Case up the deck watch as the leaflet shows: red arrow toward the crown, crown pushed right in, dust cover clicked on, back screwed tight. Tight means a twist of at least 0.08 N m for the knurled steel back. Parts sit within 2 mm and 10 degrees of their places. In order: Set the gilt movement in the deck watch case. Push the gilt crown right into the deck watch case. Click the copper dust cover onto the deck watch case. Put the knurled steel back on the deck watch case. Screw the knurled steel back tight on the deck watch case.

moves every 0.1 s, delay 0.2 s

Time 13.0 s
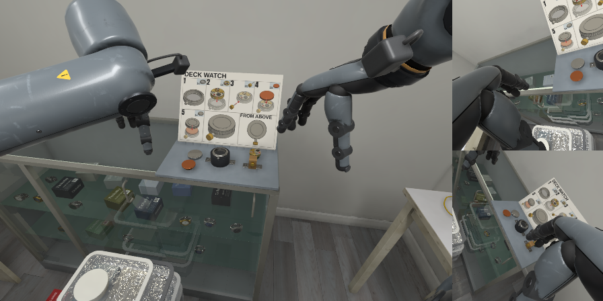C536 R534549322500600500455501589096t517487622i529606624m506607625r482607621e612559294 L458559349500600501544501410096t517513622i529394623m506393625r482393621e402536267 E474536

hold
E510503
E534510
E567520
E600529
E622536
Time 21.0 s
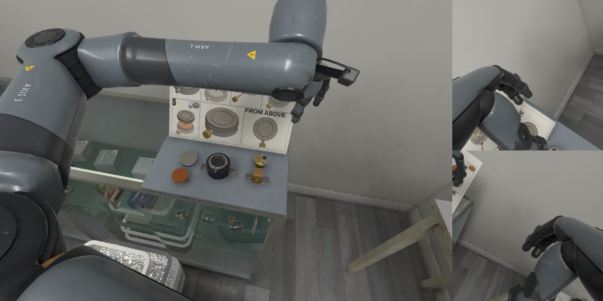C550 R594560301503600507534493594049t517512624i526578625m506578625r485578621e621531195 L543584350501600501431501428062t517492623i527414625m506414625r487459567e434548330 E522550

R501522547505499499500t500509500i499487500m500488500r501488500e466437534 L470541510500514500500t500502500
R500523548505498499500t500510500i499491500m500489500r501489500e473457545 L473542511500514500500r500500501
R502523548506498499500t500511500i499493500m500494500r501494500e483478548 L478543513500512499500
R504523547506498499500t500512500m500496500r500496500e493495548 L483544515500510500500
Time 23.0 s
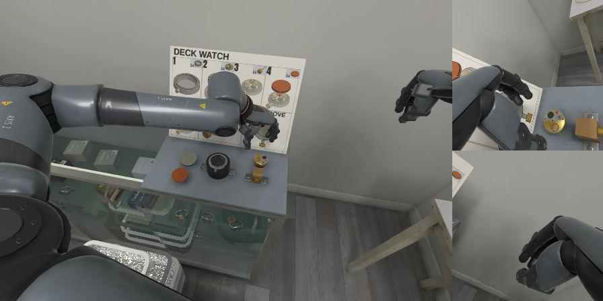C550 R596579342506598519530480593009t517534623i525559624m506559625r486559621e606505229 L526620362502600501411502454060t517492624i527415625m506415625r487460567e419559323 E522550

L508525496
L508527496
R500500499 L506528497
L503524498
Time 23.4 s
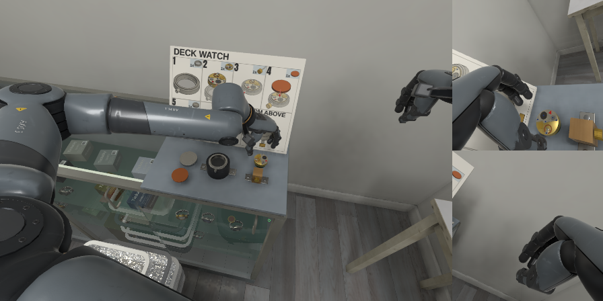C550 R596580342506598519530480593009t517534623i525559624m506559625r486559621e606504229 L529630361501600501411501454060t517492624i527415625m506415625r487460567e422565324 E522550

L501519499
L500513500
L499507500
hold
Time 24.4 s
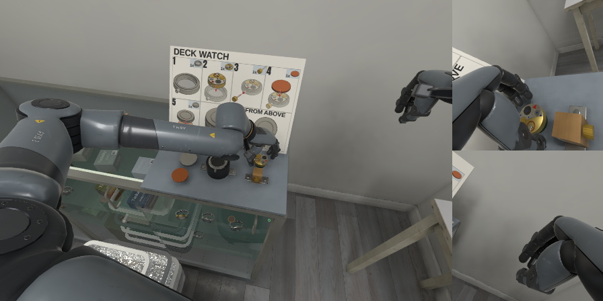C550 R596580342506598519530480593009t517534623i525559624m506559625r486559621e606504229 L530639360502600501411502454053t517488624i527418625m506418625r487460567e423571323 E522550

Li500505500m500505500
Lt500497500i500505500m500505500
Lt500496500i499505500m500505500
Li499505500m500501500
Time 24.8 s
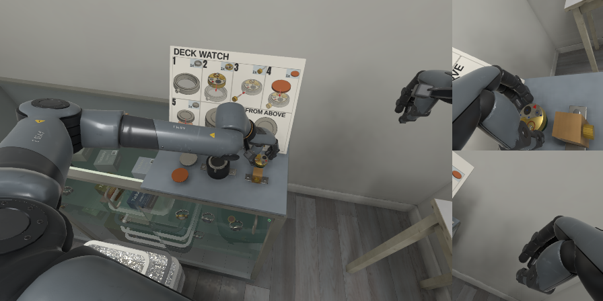C550 R596580342506598519530480593009t517534623i525559624m506559625r486559621e606504229 L530639360502600501411502454043t517483624i526423625m506424625r487460567e423571323 E522550

Lt499500500i500501500m500501500
Lt500496499i500502499m500502499r500500499
Lt501492499i500504499m500505499r500500497
R500500500 Li500503499m500504499
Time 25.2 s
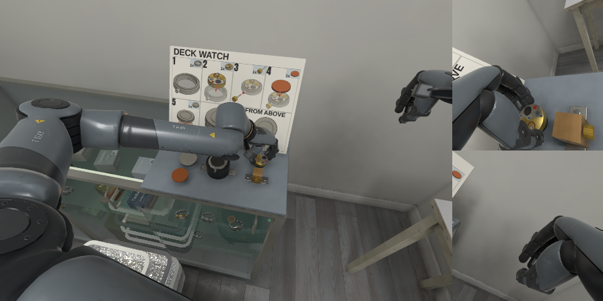C550 R596580342506598519530480593009t517534623i525559624m506559625r486559621e606504229 L530639360502600501411502454041t517483624i526426625m506425625r487460567e423571323 E522550

Li500504500m500504499r500500497
Lm500504499r500500497
Lr500500497
Lt500492499r500500497
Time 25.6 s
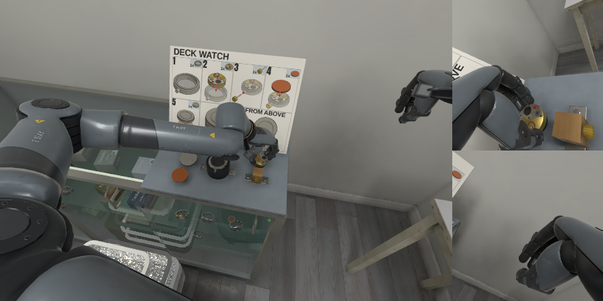C550 R596580342506598519530480593009t517534623i525559624m506559625r486559621e606504229 L530639360501600501411502454039t517482624i526426625m506426625r487460563e423571323 E522550

hold
L500499500r500499497
L500497500
L500490500500502500500
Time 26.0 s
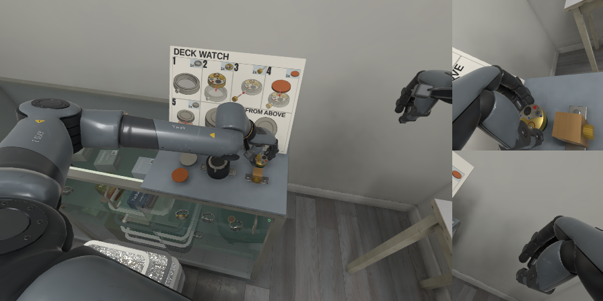C550 R596580342506598519530480593009t517534623i525559624m506559625r486559621e606504229 L530639360502600501411502454039t517482624i526427625m506426625r487459559e423571323 E522550

L500481500500504500500t501492499r500499498
L500469500500507500500t501491499i500504499m500505499
L497462500500511500500i500505499r500499499
L487467499500521500500t501489499m500506499
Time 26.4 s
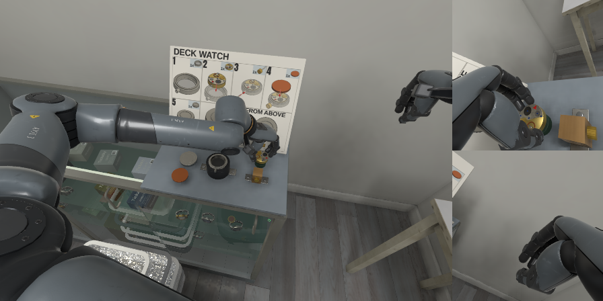C550 R596580342506598519530480593009t517534623i525559624m506559625r486559621e606504229 L530631360501600501409502459039t517482624i526427625m506426625r487458557e422566324 E522550

L475478499499530500500
L468489499499534500500t501489498
L467497499499536500500
L466501499499537500500
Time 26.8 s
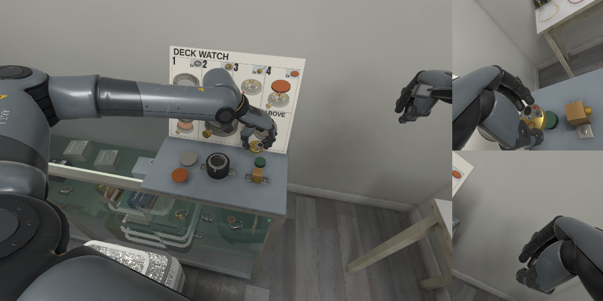C550 R596580342506598519530480593009t517534623i525559624m506559625r486559621e606505229 L521621360501600501400501496038t517481624i526427625m506427625r486457556e417554323 E522550

L467502498499537500500
L469502498499535500500
L471502498499532500500e507503504
L476501499499527500500
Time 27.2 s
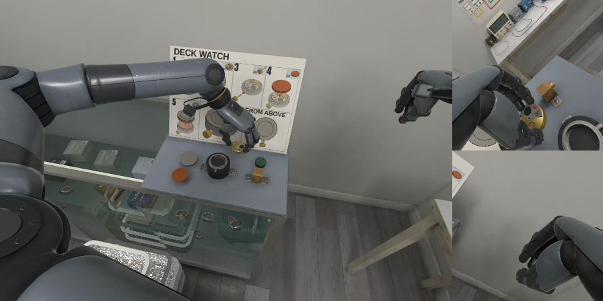C550 R596580342506598519530480593009t517534623i525559624m506559625r486559621e606504229 L507622359502600500412501547038t517481623i526427625m506426625r486457557e417556322 E522550

L482501499499520501500
L490501499499511501500
hold
hold
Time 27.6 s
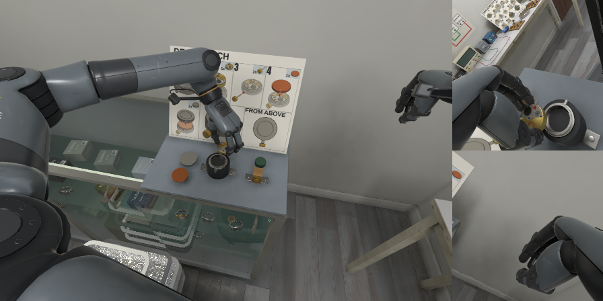C550 R596579342506598519530480593009t517534623i525559624m506559625r486559621e606504229 L499622359502600499430502571038t517481623i526427625m506426625r486457557e419557323 E522550

hold
L495505495
L491510490
L490513489500499500500
L491513490
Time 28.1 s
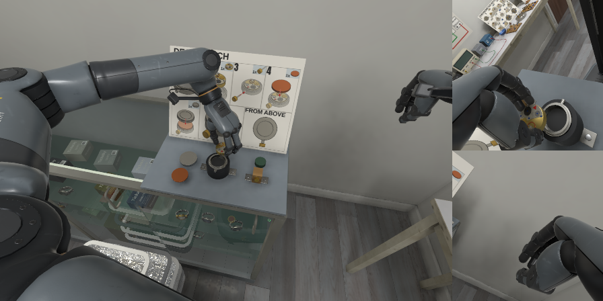C550 R596580342506598519530480593009t517534623i525559624m506559625r486559621e606505229 L498624357501600499430502571038t517481623i526427625m506426625r486457557e417557322 E522550

L494511494
L498509498
hold
L501501500
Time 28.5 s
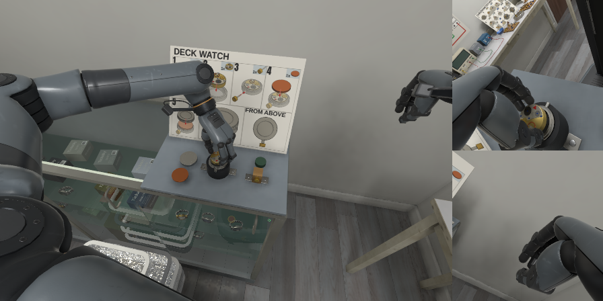C550 R596579342506598519530480593009t517534623i525559624m506559625r486559621e606505229 L495629354501600499429502571038t517481623i526427625m506426625r486457557e415558321 E522550

hold
hold
hold
hold
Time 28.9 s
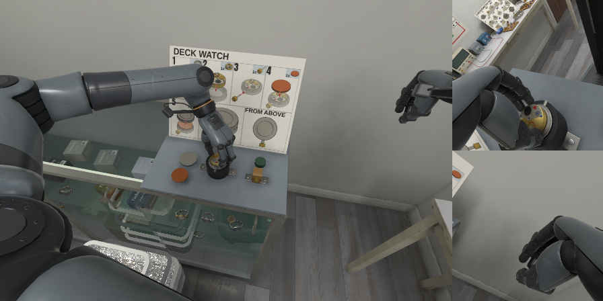C550 R596580342506598519530480593009t517534623i525559624m506559625r486559621e606504229 L495630354501600499429502571038t517481623i526427625m506426625r486457557e415559321 E522550

L500501500
L500502500
L500503500
L500502500
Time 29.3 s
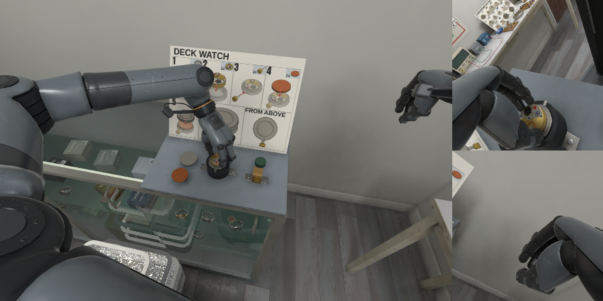C550 R596579342506598519530480593009t517534623i525559624m506559625r486559621e606504229 L495630354501600499429502571038t517481623i526427625m506426625r486457557e415559321 E522550

L500502499
L500502499
L500502500
L500503500
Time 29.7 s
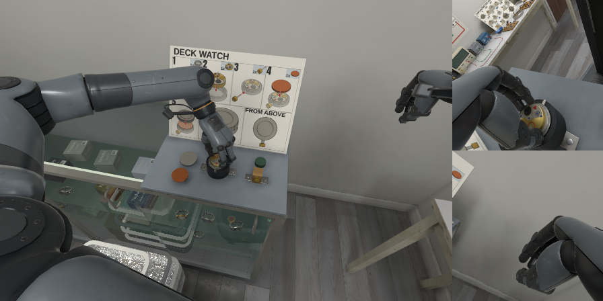C550 R596579342506598519530480593009t517534623i525559624m506559625r486559621e606504229 L495631354501600499429502571038t517481623i526427625m506427625r486457557e415559321 E522550

hold
hold
Lt501492499i500503499m500504499
Lt500497500i500501500m500501500
Lt500501500i500499500m500499500
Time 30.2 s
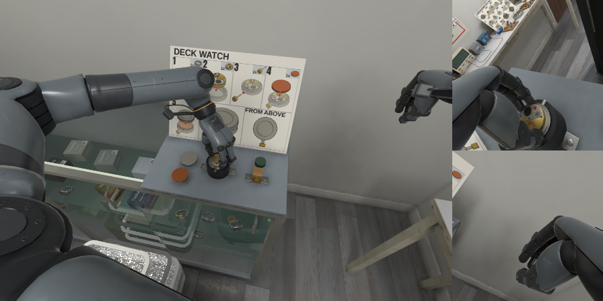C550 R596579342506598519530480593009t517534623i525559624m506559625r486559621e606505229 L495631355502600499429502571038t517482623i526427625m506427624r486457557e415560321 E522550

Lt500501500i500498500
Lt500501500i500498500m500497501
Lt500503500i500497500m500496501
Lt500506500i501493500m500491501r500501502
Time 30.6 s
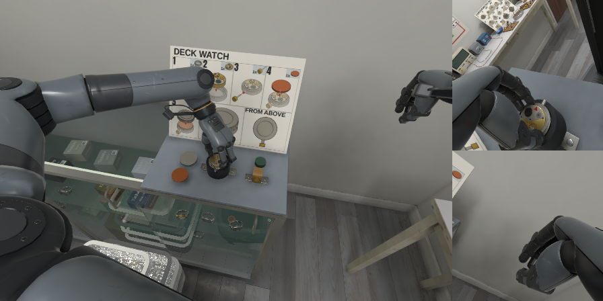C550 R596579342506598519530480593009t517534623i525559624m506559625r486559621e606505229 L495631354502600499429502571040t517483624i526426625m506427624r486457557e415560321 E522550

Lt500504500m500490501r500501505
Lm500490501r500501505
Lm500498500r500501506
Lm500501500r500501505
